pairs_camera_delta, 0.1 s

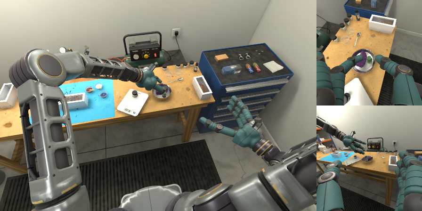R 333 35 914, -57 -61 55, 82 -38 43, 202, tips 0 -119 232, 37 116 235, 0 116 235, -37 116 235. L 24 -147 1168, 59 9 80, 52 71 -47, 43, tips 0 37 232, 37 -162 209, 0 -34 235, -37 -159 212. Camera 1937, 0 -58 -82

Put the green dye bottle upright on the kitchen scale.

R: position x=+0 y=+0 z=+0 | L: position x=+5 y=+11 z=+24 rotation rx=-0.1 ry=+0.4 rz=-0.3 grip=-1 thumb thumb_x=+0 thumb_y=+0 thumb_z=+0 index index_x=+0 index_y=-3 index_z=-3 middle middle_x=+0 middle_y=+0 middle_z=+0 ring ring_x=+0 ring_y=-6 ring_z=-6
